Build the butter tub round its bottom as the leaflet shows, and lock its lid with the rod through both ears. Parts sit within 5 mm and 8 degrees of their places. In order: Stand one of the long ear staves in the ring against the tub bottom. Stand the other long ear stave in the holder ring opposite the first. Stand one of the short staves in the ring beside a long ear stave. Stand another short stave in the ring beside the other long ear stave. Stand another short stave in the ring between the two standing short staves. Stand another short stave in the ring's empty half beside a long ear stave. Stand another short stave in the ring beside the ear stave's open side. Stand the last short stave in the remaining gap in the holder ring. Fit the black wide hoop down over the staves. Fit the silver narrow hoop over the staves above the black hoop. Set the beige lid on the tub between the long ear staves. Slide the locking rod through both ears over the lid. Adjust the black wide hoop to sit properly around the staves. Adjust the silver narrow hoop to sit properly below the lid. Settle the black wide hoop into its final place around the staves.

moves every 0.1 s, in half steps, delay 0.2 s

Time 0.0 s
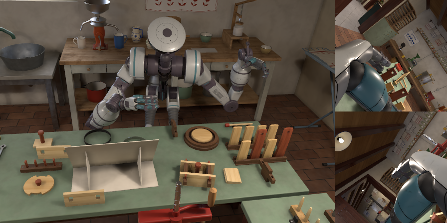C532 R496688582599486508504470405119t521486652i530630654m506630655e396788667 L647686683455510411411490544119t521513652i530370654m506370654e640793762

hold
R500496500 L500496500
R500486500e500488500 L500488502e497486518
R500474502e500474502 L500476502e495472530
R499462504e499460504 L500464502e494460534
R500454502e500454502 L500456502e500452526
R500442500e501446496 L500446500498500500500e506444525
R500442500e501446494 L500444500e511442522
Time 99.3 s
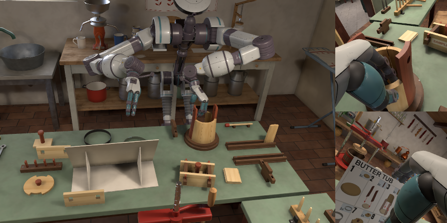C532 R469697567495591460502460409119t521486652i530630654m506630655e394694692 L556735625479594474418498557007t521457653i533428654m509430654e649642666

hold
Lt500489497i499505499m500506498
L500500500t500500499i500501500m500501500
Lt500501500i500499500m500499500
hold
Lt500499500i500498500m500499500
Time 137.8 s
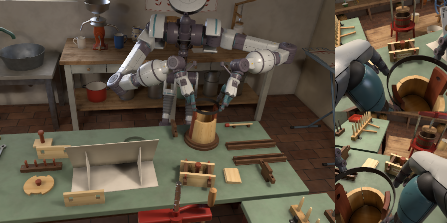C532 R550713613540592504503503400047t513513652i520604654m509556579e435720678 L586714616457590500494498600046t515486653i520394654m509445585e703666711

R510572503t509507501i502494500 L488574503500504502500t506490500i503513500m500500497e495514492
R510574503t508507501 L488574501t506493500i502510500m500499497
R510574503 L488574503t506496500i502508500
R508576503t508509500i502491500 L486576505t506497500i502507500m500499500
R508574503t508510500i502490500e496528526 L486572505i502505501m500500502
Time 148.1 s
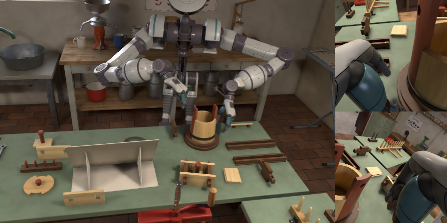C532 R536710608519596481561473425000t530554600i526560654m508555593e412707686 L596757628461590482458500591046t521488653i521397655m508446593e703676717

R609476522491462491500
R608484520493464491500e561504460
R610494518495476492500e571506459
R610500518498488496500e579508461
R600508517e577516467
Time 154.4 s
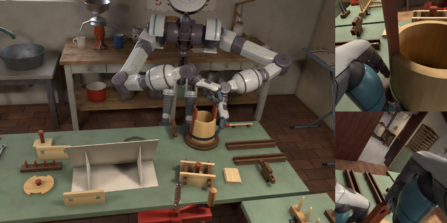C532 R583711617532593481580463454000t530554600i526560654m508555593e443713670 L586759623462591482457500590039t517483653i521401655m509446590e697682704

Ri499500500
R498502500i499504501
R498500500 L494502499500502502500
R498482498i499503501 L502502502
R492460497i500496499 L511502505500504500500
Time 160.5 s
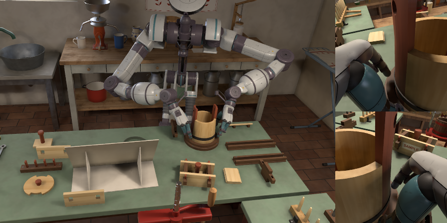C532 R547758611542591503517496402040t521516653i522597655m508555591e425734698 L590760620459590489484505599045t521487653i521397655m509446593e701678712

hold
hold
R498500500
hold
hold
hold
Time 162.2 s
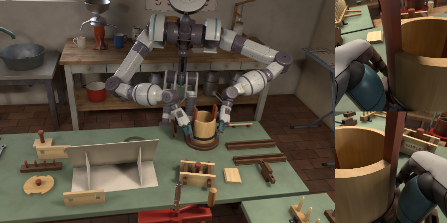C532 R550760611542591503516495401048t517512653i520605655m508555593e427735697 L586761619459591488482505598046t519488653i520396654m509446593e699680708

R512502503t508502501 Lt505500501
Rt509502501i502497500 Lt506499501
R512500503t510503501 Li502502501
R512500503502498500500t506505500i502496500m500500499 L488498499502504502500t507498501i503503501
R512498503504498500500t505509500i502492500m500500496 L488496499504504502500
R512496503504500500500t504513500i502489500 L488496497504504504500t508498500
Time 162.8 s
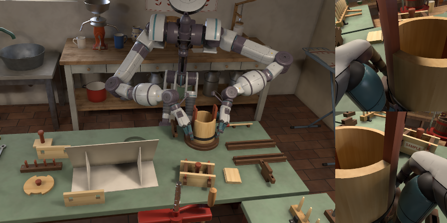C532 R550760611542591503516496401048t517511653i520605654m508555593e427735697 L586761619460591488482504598047t518488653i520395654m509446593e699680708

R512494503504500498500t505511500i502490500m500500496 L486494499504502504500i503504501
R512492503504498498500t505509500i502492500m501500496 L486494499504502504500t509497500i504504501
R512494503504498500500t506506500i502494500m501500496 L486494499504504502500t509496500
R512496503t506504501i502495501m500500496
Rt506503501i502496501m500500497 Lt509496500i504505500
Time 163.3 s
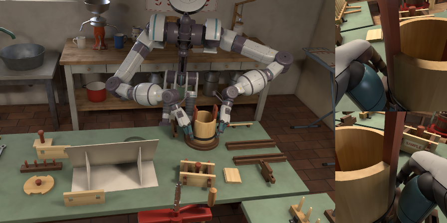C532 R550760611541591506516500401047t516513653i520604654m509555587e428734696 L586760618459591492482500598048t519489653i520395655m509446593e699679707

Rm500500499 Lt509495500
Rt506505500i502495500m500500502 Lt510495500
Rt506509500i502491500m500500501 Li505506500
Rt506514499i502486499m500500499 L486498501t510494500
R511500505498496496500m500500496 L486500501498502502500
R511502505496496496500t506511500i502488500 L484502501496502502500
R511502507496498496500t507506501i502492500m500500496 L486502503496502502500t509493501i503506501
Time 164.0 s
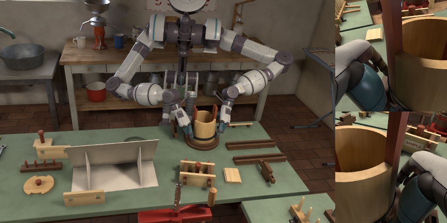C532 R550760611541591507516500401046t515514652i520604654m509555584e428734695 L587760618459591493482500598048t521489653i522396654m509446593e699679707

R507500505t506504501i501494500 L492502503i503506501
R498500502t506503501i501495500m500500499 L498502504t509492501i503507501e502492500
R492500501t506502500i501496500m500500502 L504498504t509492500
R488494499t505501500i501497500m500500504 L508498503498502500500
R488472499i501499500m500500505 L508502503t505493499i500506500
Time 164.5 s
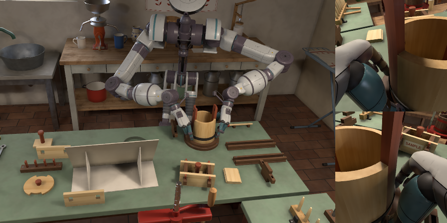C532 R549760611542591505516498401044t517515653i520602654m509555580e427735697 L587761619459591491482502598047t524488654i524396655m509446593e699679708

R488448497t502499500i501501500m500500505e487474485 L508504503496500500500
R486422495m500500508e484460475 L504504502498500500500t500496500i499501500
R483404494502500502500t500497500i500503500m500500507 L502502500t498498500i498498500
R486412495504500502500m500500506 Lt497500500i498495500
R492452499 Lt496501500
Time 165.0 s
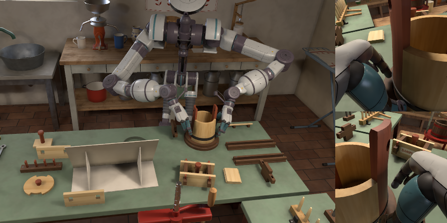C532 R546746610542590505516498401043t521515653i522602654m509555590e423728693 L589761619459591489483504599038t527482653i523402655m509446593e700678710

R498488500 Lt496504500i499497499
Lt496505500
hold
L500500500i500499500
R500476498496494502500
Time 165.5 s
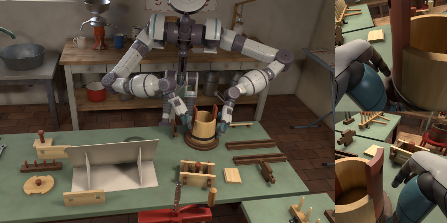C532 R545740610542591506517499401046t521513653i522603654m509555593e422725691 L589761619459591489483504598044t522486653i521397654m509446593e700678710

R501444492491484507500
R503410488483472512500
R509394485477462514500
R515386489473456515500e495424450
R523386492471454513500e500424452
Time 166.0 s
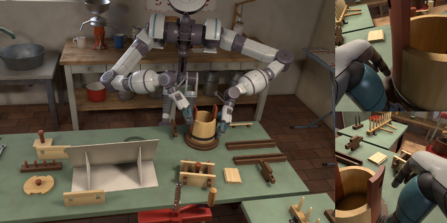C532 R545725608535594503533491406046t521513653i522603654m509555593e422716685 L589761619459591489483504598045t522487653i522397654m509446593e700678710

R541394504469454509500
R560406517469454507500
R581432529468454503500
R596456535470454501500
R606480536474462498500
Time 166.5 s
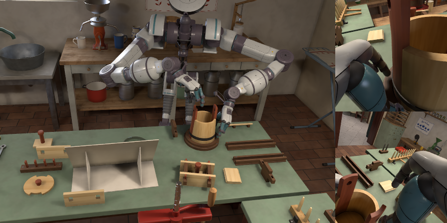C532 R554702609528596490565474429046t521513653i522603654m509555593e424704675 L589761620459591489483504598045t522487653i522397654m509446593e700678710

R609490532480472498500
R594504521490484497500
R569518512496492498500e548510481
R538520502
hold
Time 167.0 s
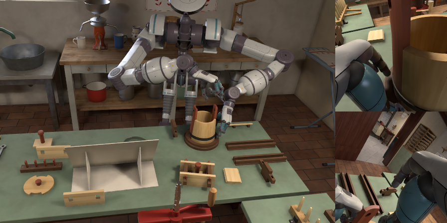C532 R581699616532593481580463453046t521513653i522603654m509555593e441704666 L589761620459591489483504598045t522487653i522397654m509446593e700678710

hold
hold
hold
Rt502501501i500502500
Rt522512502i501515499m499500512
R500500500t555538492i506542490m497522546
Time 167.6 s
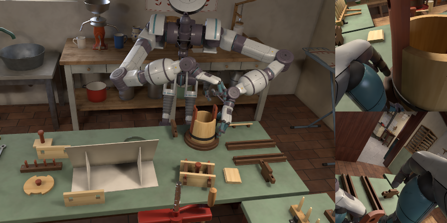C532 R582700616532593481580463453046t521513653i522603654m509555593e442705666 L589761620459591489483504598045t522487653i522397654m509446593e700678710

Rt567567471i509556478m496580560
Rt546586450i513555470m498621529
Rt502583444i511534476m500614487
Rt482554462
Rt485523484i502500499m501513490
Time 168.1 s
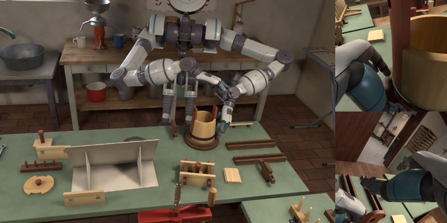C532 R582700616532593481580463453049t593573630i530660636m505624657e442705666 L589761620459591489483504598045t522487653i522397654m509446593e700678710

Rt492501502i495480517m500484512
Rt494481513i488443533m499431526
Rt482464517i489407530m501387494
Rt465451509i494411515m503392454
Rt451451493i501436499m503437444
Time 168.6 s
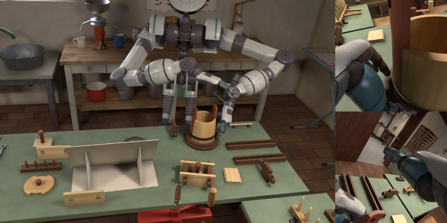C532 R582700616532593481580463453019t580619599i531654641m506662646e442705666 L589761620459591489483504598045t522487653i522397654m509446593e700678710

Rt457452493i502471495
Rt456451495i500487497m501496490
Rt460453491m500499493
Rt465457492i498498499m500500494
Rt464454506i497508501m499501503
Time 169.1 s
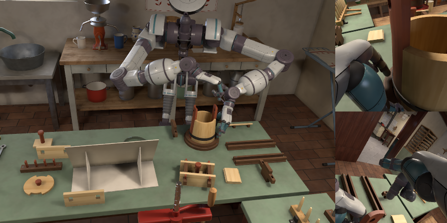C532 R582700616532593481580463453000t573604612i524570656m508555599e442705666 L589761620459591489483504598045t522487653i522397654m509446593e700678710

Rt461441529i495528501m499506528
Rt457418540i497543498m498535553
Rt454393544i500545495m497563551
Rt445377549i501530495m496562532
Rt450376550i500521495m499544509
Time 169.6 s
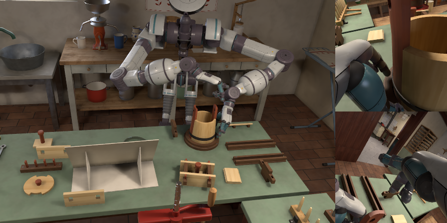C532 R582700616532593481580463453000t582609601i520603658m505570636e442705666 L589761620459591489483504598045t522487653i522397654m509446593e700678710

Rt445375549i499512496m501522500
Rt445371546
Rt446371545
Rt448374545i500505498m501501500
Rt447374545
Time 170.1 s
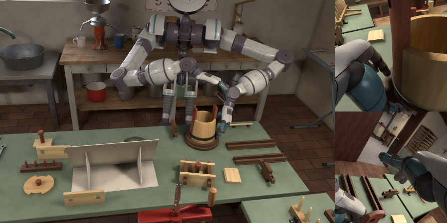C532 R582700616532593481580463453000t581608604i522627654m505630654e442705666 L589761620459591489483504598045t522487653i522397654m509446593e700678710

Rt451377546
Rt447372544i500506498
Rt450373544
Rt450373544
Rt446372544
Rt446375545i500502499
Rt445372544
Rt447374544i501502499
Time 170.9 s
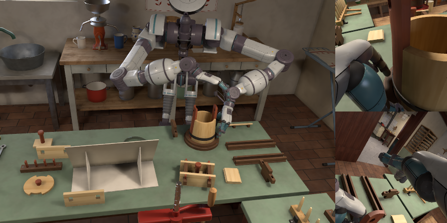C532 R582700616532593481580463453003t581608604i523631652m505630654e442705666 L589761620459591489483504598045t522487653i522397654m509446593e700678710

Rt445375545
Rt445373544
Rt445372544i501505498
Rt449375544
Rt445374544
Rt446373544i501506498
Rt444369542
Rt444370542i501505498
Rt446372543i501504499
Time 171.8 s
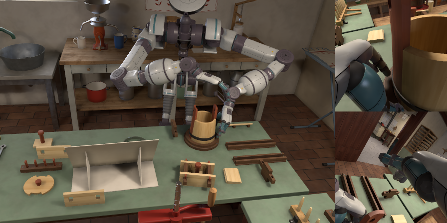C532 R582700616532593481580463453002t581607604i525628654m506630654e442705666 L589761620459591489483504598045t522487653i522397654m509446593e700678710

Rt445374543i501503499
Rt445372542i502504498
Rt449375543i502502499
Rt445372542
Rt468387545i501505498m500503500
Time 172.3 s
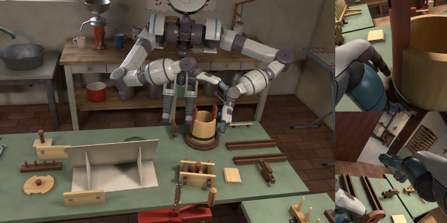C532 R582700616532593481580463453003t579607605i527631652m506630654e442705666 L589761620459591489483504598045t522487653i522397654m509446593e700678710

Rt478422546i502517492m500518497
Rt504445533i504536478m500532493
Rt516474513i504537475m501545482
Rt514500486i505530475m501537479
Rt494532466i505515485m501526480
Rt479537473
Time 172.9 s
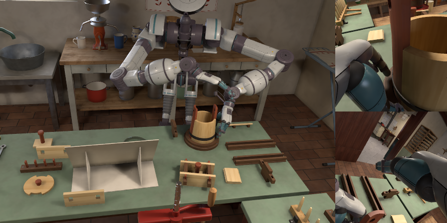C532 R582700616532593481580463453056t583587626i531664634m506662647e442705666 L589761620459591489483504598045t522487653i522397654m509446593e700678710

Rt483521488i503502498m500507493
Rt493509496
Rt503499504i500495506m500499501
Rt522471521i497481518m500489510
Rt518433544i494465528m499464523
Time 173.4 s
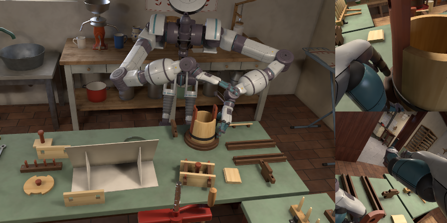C532 R582700616532593481580463453041t575623591i537678619m506689626e442705666 L589761620459591489483504598045t522487653i522397654m509446593e700678710

Rt486401555i494464525m499458523
Rt426388540m499461516
Rt428422520i498483508m500476507
Rt451457501m500484503
Rt487486496
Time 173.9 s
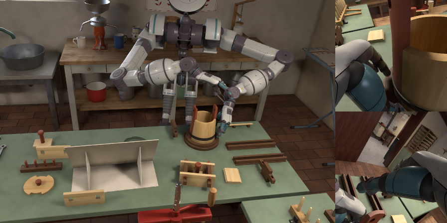C532 R582700616532593481580463453094t572529651i530639649m505647652e442705666 L589761620459591489483504598045t522487653i522397654m509446593e700678710

Rt496497499i500495502m500493500
R500502500500496502500
R502502500499490506500t498504501i500498501m500498500
R502502500499488508500t499504501i500497501m500497500
R502502500497486508500t499506502i500497501
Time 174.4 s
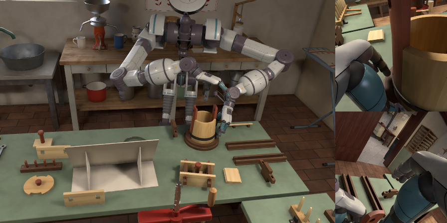C532 R582701616532593482581463455119t522488652i530628654m506628654e442704665 L589761620459591489483504598045t522487653i522397654m509446593e700678710

R502504502499486508500t500501500i501500500m500499500
R502504502499486508500t500503500i500498500m500497500
R502504500499486508500t500503499i500498499m500495500
R502504500497486508500t500504500i500497499
R502504500499486510500t500504500i500498498m500495500
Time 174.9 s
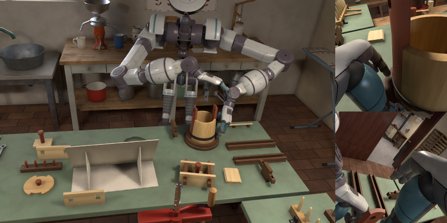C532 R583701617527595483588468465112t521493653i530624655m506626654e443700664 L589761620459591489483504598045t522487653i522397654m509446593e700678710

R502504502499486510500t500505500i500496498m500495500
R502502502499486508500t500505500i500498499m500495500
R502504502499486508500t500504500i500497500m500495500
R502504500499488508500t500505500i500495500m500495500
R502504500499488508500m500495500
